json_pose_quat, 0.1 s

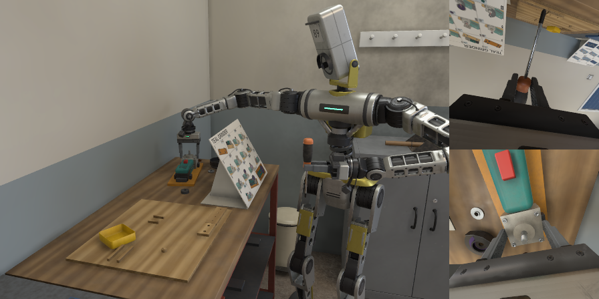R 215 -691 70, 0 -1 -100, 57 -82 0, 73. L 409 46 215, 50 -87 0, 87 50 0, 26. Base. Camera 1433 539 584, -74 -61 -27, -63 77 -1
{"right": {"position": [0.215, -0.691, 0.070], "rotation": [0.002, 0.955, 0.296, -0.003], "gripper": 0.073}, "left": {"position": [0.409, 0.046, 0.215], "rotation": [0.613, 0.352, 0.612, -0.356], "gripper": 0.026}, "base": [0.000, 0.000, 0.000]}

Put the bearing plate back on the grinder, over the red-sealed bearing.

{"right": {"position": [0.215, -0.691, 0.068], "rotation": [0.002, 0.955, 0.297, -0.003], "gripper": 0.084}, "left": {"rotation": [0.612, 0.352, 0.612, -0.357], "gripper": 0.000}}
